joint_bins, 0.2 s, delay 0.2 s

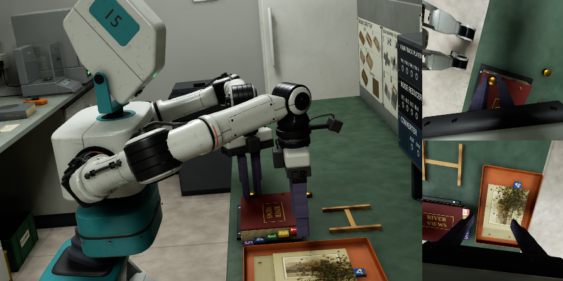R joints 122 46 -109 84 -69 96 35, 504 -292 103, 0 0 -100, 1 -100 0, 96. L joints 102 12 -84 95 -78 97 -160, 400 -7 52, 0 0 -100, 90 44 0, 21. Torso joints 240. Camera 443 -1336 608, -10 95 -29, 99 7 -11

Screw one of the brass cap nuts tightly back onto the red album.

128 128 128 128 128 128 128 191 128 128 128 128 128 128 128 61 128
